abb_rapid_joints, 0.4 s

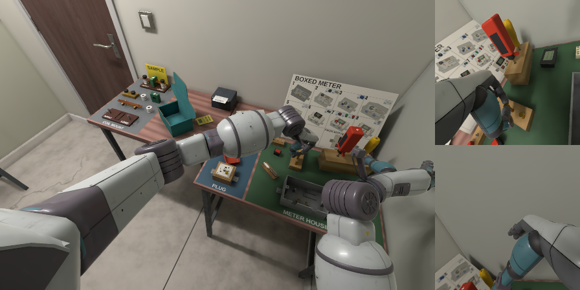R joints 1 10 -4 133 -56 -78 113, 538 -396 275, 86 -30 -41, -21 -95 24, 119, tips 21 -14 152, 30 130 154, 6 130 155. L joints 59 9 -68 74 45 -56 8, 710 -210 53, 0 0 -100, -63 78 0, 0, tips 24 -43 133, 27 -70 135, 9 -55 80. Torso joints 569. Camera 103 18 726, 64 15 -75, 22 -97 0
T_ROB_R: MoveAbsJ [0.9,9.9,-3.5,133.3,-55.6,-78.2,112.7], vmax, fine, tool0;
T_ROB_R: g_MoveTo 119.0;
T_ROB_R: Set_thumb [21.3,-13.5,151.9];
T_ROB_R: Set_index [30.0,129.6,153.6];
T_ROB_R: Set_middle [5.7,130.2,154.5];
T_ROB_L: MoveAbsJ [59.1,8.5,-67.7,74.2,45.4,-55.8,7.5], vmax, fine, tool0;
T_ROB_L: g_MoveTo 0.0;
T_ROB_L: Set_thumb [24.2,-43.1,132.5];
T_ROB_L: Set_index [27.1,-70.5,135.2];
T_ROB_L: Set_middle [8.8,-54.7,80.2];
Set_torso [568.8];

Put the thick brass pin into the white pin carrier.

T_ROB_R: MoveAbsJ [0.9,9.8,-3.7,133.3,-55.8,-78.3,112.6], vmax, fine, tool0;
T_ROB_L: MoveAbsJ [60.3,13.8,-66.2,81.9,50.9,-59.6,3.8], vmax, fine, tool0;
T_ROB_L: Set_thumb [25.1,-49.0,130.3];
T_ROB_L: Set_index [28.1,-65.2,132.6];
T_ROB_L: Set_middle [8.8,-55.7,78.7];
